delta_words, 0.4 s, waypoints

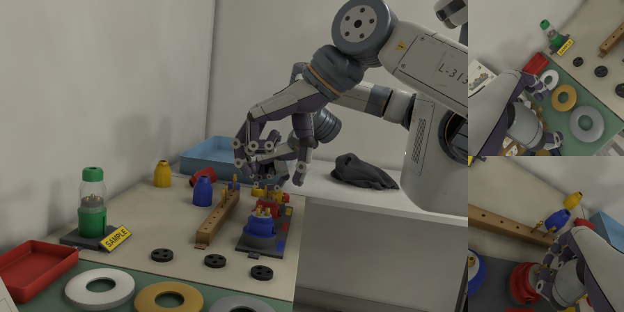R 108 293 955, -5 100 3, -84 -6 53, 0, tips 17 35 106, 19 54 108, 7 45 63, -10 43 56, -22 42 51. L 70 137 549, 0 100 0, 90 0 -44, 60, tips 15 -9 125, 24 -84 126, 6 -84 126, -10 -40 66, -22 -39 59. Camera 1171, 2 21 98, 100 -9 0

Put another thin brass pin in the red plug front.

R right 1 down 21 near 1 tipaway 0 open 1t500499500i500501500m500500500r500500500l500500500 L right 0 close 1t500500500i500500500m500500500r500500500l500500500
